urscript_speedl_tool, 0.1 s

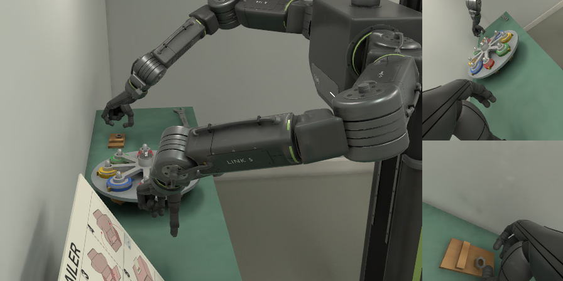R -261 599 1494, 0 100 0, -96 0 28, 16, tips 14 20 91, 14 59 91, 5 37 62, -9 34 55, -18 33 50. L -81 541 891, 0 100 0, 46 0 -89, 62, tips 13 -2 105, 20 -77 106, 5 -77 105, -9 -34 55, -18 -33 50. Base. Camera 1419, 0 39 92, 100 -1 0

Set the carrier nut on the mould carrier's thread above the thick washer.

speedl(in_tool([-0.003, 0.001, 0.079, 0.00, 0.00, 0.00]), a=5) # right
rq_move(205) # right
set_thumb([0.000, 0.000, 0.000]) # right
set_index([0.000, 0.000, 0.000]) # right
set_middle([0.000, 0.000, 0.000]) # right
set_ring([0.000, 0.000, 0.000]) # right
set_little([0.000, 0.000, 0.000]) # right
speedl(in_tool([0.000, 0.000, 0.000, 0.00, 0.00, 0.00]), a=5) # left
rq_move(57) # left
set_thumb([0.000, 0.000, 0.000]) # left
set_index([0.000, 0.000, 0.000]) # left
set_middle([0.000, 0.000, 0.000]) # left
set_ring([0.000, 0.000, 0.000]) # left
set_little([0.000, 0.000, 0.000]) # left
set_base([0.000, 0.000, 0.00])
